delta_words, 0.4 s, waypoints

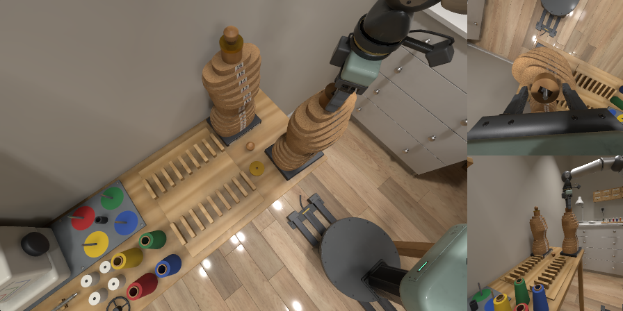R 211 384 277, 0 100 1, -39 1 -92, 66. Base. Camera 756, -2 94 34, 100 2 0

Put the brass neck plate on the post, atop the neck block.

R left 56 down 4 away 21 tipaway 2 cw 12 tipleft 2 open 4 B500500500
